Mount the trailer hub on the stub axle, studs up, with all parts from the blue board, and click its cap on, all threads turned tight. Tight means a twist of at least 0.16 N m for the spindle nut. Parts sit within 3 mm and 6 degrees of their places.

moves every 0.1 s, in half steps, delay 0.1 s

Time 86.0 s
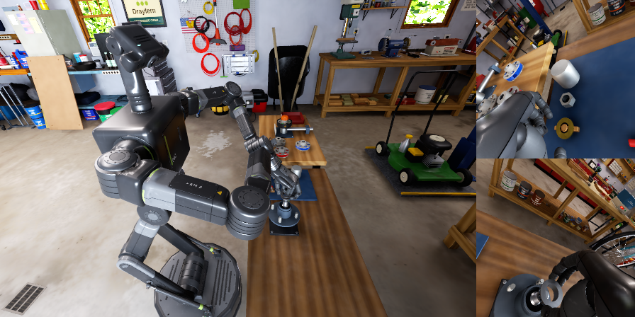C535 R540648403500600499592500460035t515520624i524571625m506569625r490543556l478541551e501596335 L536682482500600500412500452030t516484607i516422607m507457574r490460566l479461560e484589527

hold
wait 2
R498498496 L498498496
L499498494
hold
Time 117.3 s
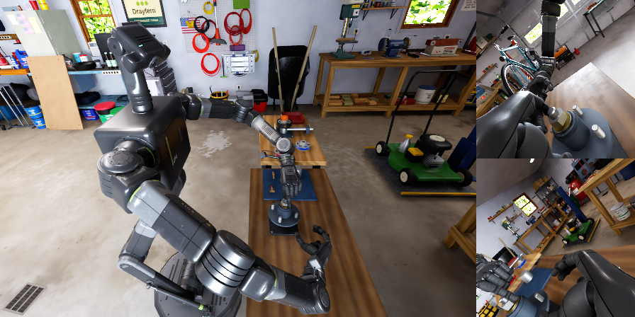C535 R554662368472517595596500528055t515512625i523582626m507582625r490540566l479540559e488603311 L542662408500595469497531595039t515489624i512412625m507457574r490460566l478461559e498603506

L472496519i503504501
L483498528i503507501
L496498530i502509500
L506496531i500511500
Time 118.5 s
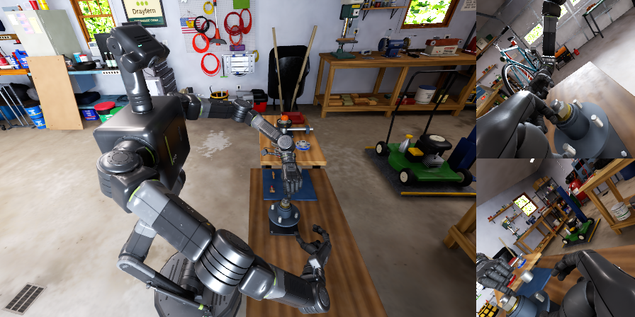C535 R553662369472517594596500528055t515512625i523582626m507582625r490540566l479540559e488604311 L545661413500595469498531595032t515489624i514427625m507457574r490460566l478461559e497604507

L496500466i500489500
Li500491500
Li501499500
Li501502500
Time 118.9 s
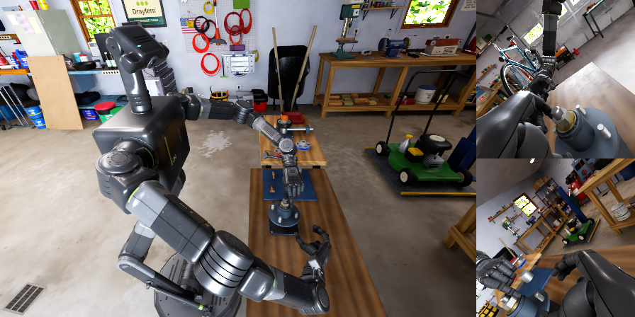C535 R553662368472517595596500528055t515512625i523582626m507582625r490540566l479540559e488603311 L545662407500595469498531595038t515489624i514415625m507457574r490460566l478461559e499604503

hold
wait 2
L499498502
hold
hold
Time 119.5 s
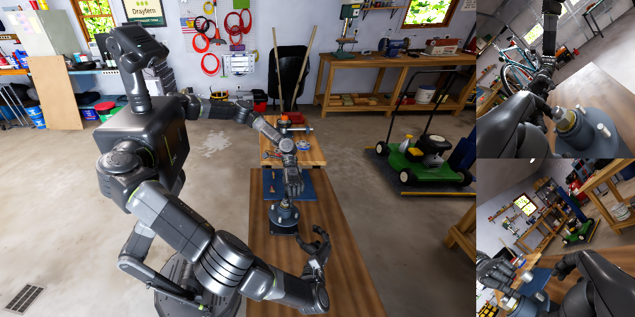C535 R553662368472517595596500528055t515512625i523582626m507582625r490540566l479540559e488603311 L545662408500595469498531595037t515489624i515417625m507457574r490460566l478461559e499604503

L497496498504494501500t500495500i501505500
L494494495512488501500
L488490486520480503500i500505500
L485488480528472504500t500496500i500504500
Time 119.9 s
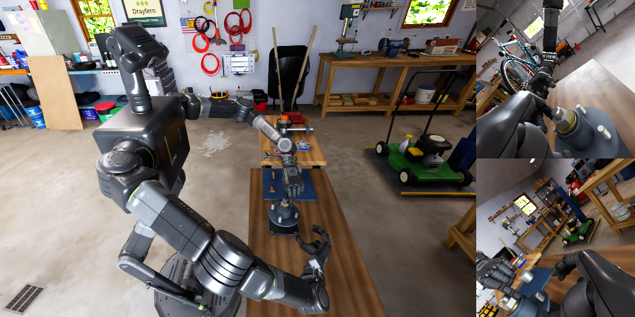C535 R553662368472517594596500528055t515512625i523582626m507582625r490540566l479540559e488603311 L544661407501597474492526596031t515485624i515422625m507457574r490460566l478461559e500602503

L483486476532466505500i500504500m500500499r500500499
Re500500503 L483486476529462505500t500499500i500501500m499500500r500499500e539358429
L488488486522460505500t500497500i500504500
L492492497513460503500t500499500i500499500r500500501e512406443
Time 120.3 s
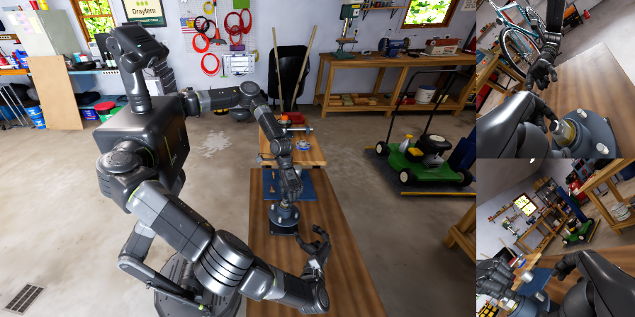C535 R553662368472517595596500528055t515512625i523582626m507582625r490540566l479540559e488603311 L542659403501600494470507595026t515482624i515425625m506457574r490460566l478461559e507580495

L494496501508462503500i500499500e503466477
L493498499505462504500t500501500e502516501
Re500502503 L496498499503450502500r500500499e500562523
L499498502502428501500e498588522
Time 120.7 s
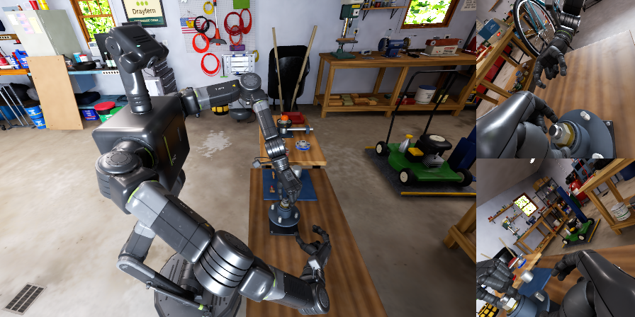C535 R553662368472517595596500528055t515512625i523582626m507582625r490540566l479540559e488603311 L541659403500600500446500584026t515481624i515425625m506457574r490460567l478461559e508570488

L502496504501408498500
L500496503501398498500
L500496500500394497500
L497498500500392500500e514534424
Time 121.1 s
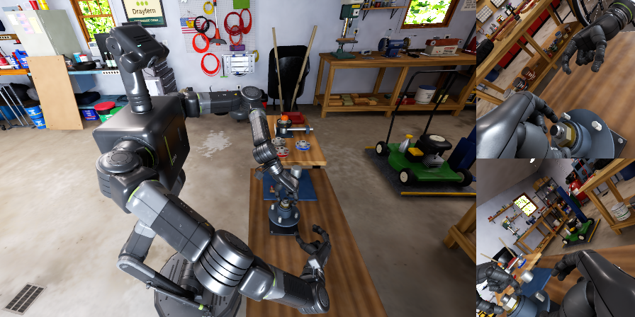C535 R553662368472517595596500528055t515512625i523582626m507582625r490540566l479540559e488604311 L541659403500600500407500537026t515482624i515425625m506457574r490460566l478461559e509584489

L498500503500394500500
L498500503500398500500e509524415
L495500503503410500500
L496498502503432500500e502506436
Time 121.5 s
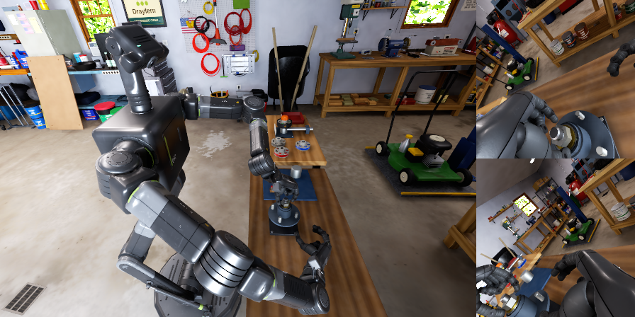C535 R553662368472517595596500528055t515512625i523582626m507582625r490540566l479540559e488604311 L541659404500600499406500467026t515482624i515425625m506457574r490460566l478461559e511591475

L496498502502458501500
hold
hold
L498498503500500500500
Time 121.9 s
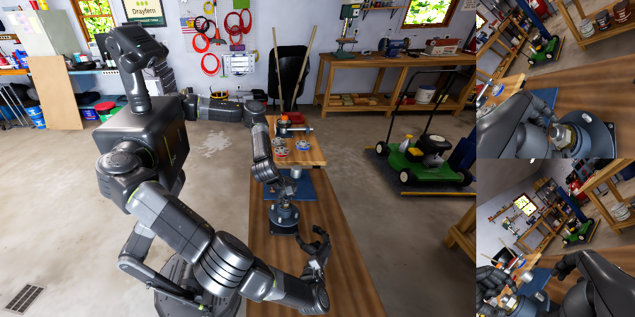C535 R553662368472517595596500528055t515512625i523582626m507582625r490540566l479540559e488603311 L541659404500600500417500444026t515482624i515425625m506457574r490460566l478461559e511592466

hold
Lt500498500i500501500
Lt500495500i500505500
hold
Lt500496500i500505500
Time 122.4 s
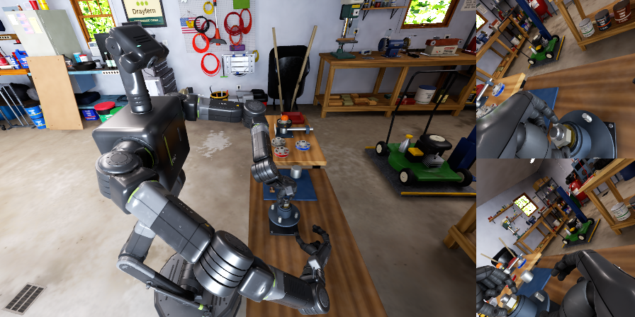C535 R553662368472517595596500528055t515512625i523582626m507582625r490540566l479540559e488604311 L541659404500600500417500444022t515479624i515427625m506457574r490460566l478461559e511592466

Lt500496500i500505500
Lt500501500i500505500
Li500505500
Li500505500
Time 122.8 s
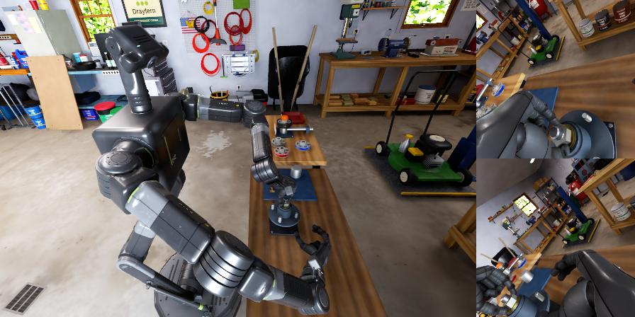C535 R553662368472517595596500528055t515512625i523582626m507582625r490540566l479540559e488604311 L541659404500600500417500444018t515477624i516433626m506457574r490460566l478461559e511592466

Li500505500
Li500506500
Lt501489498i501511497m500500499
Lt502475493i504523490m501500497r500500497l501500497
Lt503464486i506533482
L496498499500514500500m500500497r500500497
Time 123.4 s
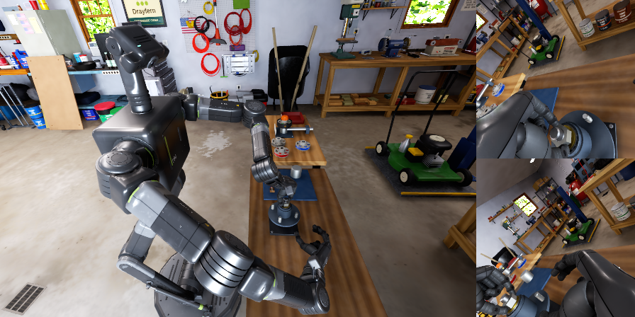C535 R553662368472517595596500528055t515512625i523582626m507582625r490540566l479540559e488604311 L541659404500600500417500444014t515476624i516438626m506457573r490460565l479461559e511592466

L497496498500534500500t503464487i505534483m500500497r500500497l501500498
L498496499500560500500t503465487m500500497l501500498e502474542
L498496499498580499500m500500497r500500497l500500498
L498498499498592499500i507535482m500500497r500500497l500500498
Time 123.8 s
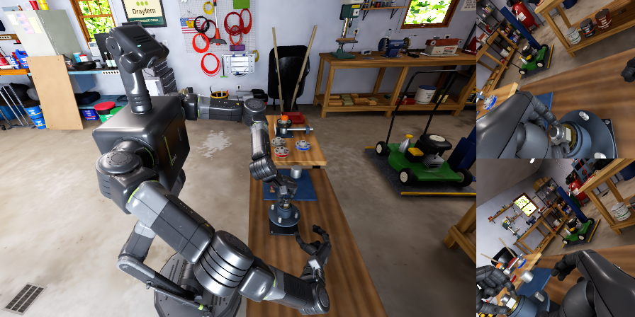C535 R553662368472517595596500528055t515512625i523582626m507582625r490540566l479540559e488603311 L541659404500600500407500463013t517475624i515437625m507456569r490460561l479461555e511590470

L498498499497596500500e490478577
L498498496499582502500t496467487m500500497r500499498l500499498
L497498495499564502500
L497496495498540499500t491467487m500499498r499499498
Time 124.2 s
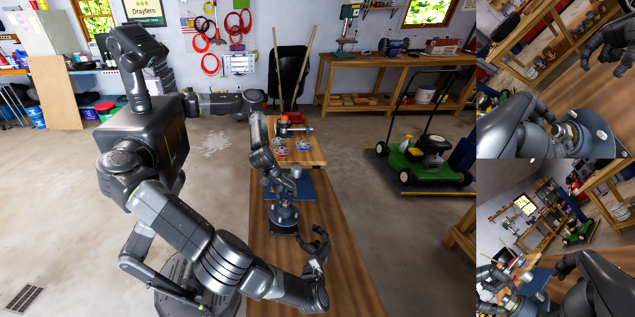C535 R553662369472517594596500528055t515512625i523582626m507582625r490540566l479540559e488604311 L541659404500600500402500521012t524473624i515437625m507456566r490460558l479460553e510585484

L495496493
Lt486468487m500499498r500499499l500499499
hold
Lt484468486r500498499l500499499
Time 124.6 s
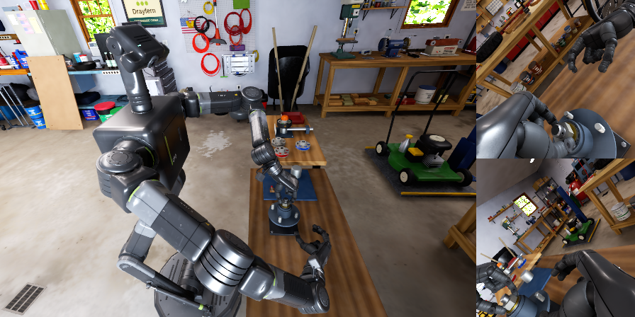C535 R553662369472517594596500528055t515512625i523582626m507582625r490540566l479540559e488604311 L541659404501600500407500537012t527473624i515437626m507455563r490459557l478459551e509584488

Lt485474490i507534484
Lt484481494i503518494m500500501
Lt489502502i500493502m500499503r500501502l500500501
Lt489522503i498471501m500503506r500501504
Lt492537499i499463498m500501509r500501506l500501504
Lt497532497i501472497m500500506r500501504l501502504
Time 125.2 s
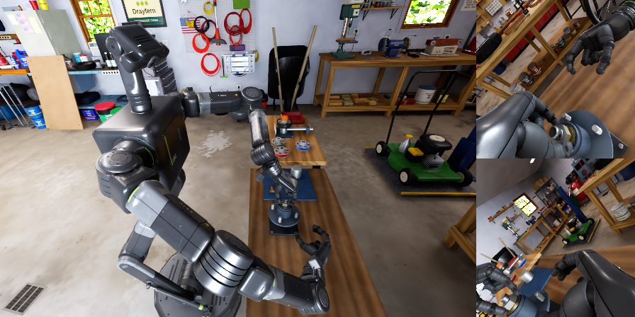C535 R553662368472517595596500528055t515512625i523582626m507582625r490540566l479540559e488603311 L541658403501600500407501538024t518480626i514425628m507456566r490458558l478458552e509584487

Lt499518496i502485496m499499505r500503504l501502506
Lr500502504
Lr500500502l500500504
Lm500500501r500499501l500500502
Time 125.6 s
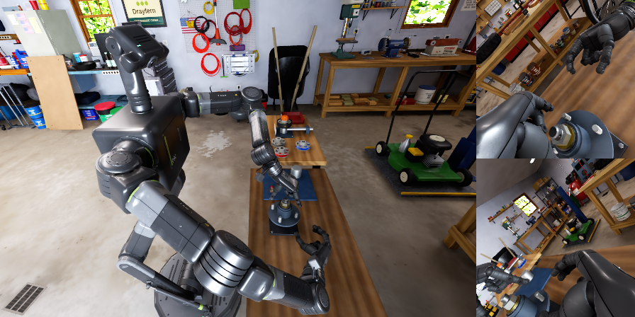C535 R553662368472517595596500528055t515512625i523582626m507582625r490540566l479540559e488604311 L541659403500600500408500538069t515511623i515398625m506456573r490461564l479461558e509584487

Li500496499r500499501
hold
hold
L499494502t500494502i500502501
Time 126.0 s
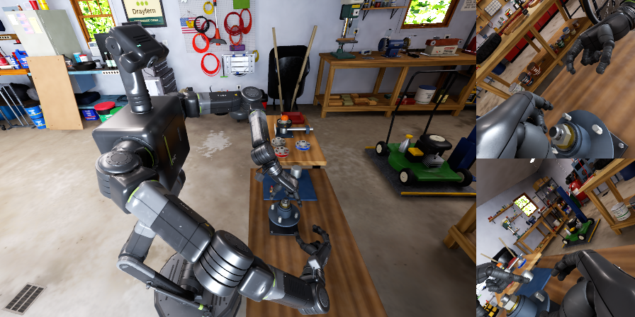C535 R553662368472517595596500528055t515512625i523582626m507582625r490540566l479540559e488604311 L541658403500600500408500538071t515512623i515395624m506456574r490460566l479461560e509584487

L499488502t500487502i500508502
L498476503500502500500t500485500i500511501e500480503
L496468505500506500500t500489497i500511500e499474504
L498462509500516500500t500492492i500507498
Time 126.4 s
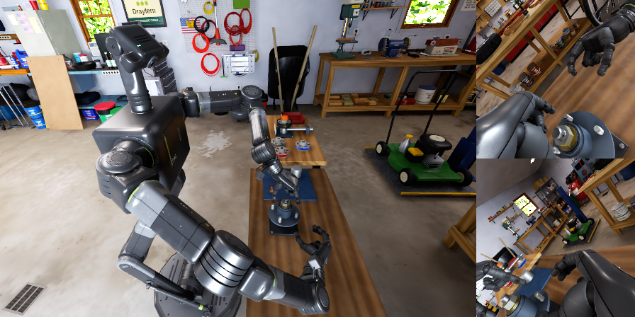C535 R553662368472517595596500528055t515512625i523582626m507582625r490540566l479540559e488604311 L541656403500600500408500539051t515498624i515406626m506456574r490460566l479461560e509583488

L498466516500530500500t501490485i500509489
L498478529500548500500t501490486i501512482
L496490538499562502500t501489490i501510485
L495502542499566502500t501489496i501509493e480470545
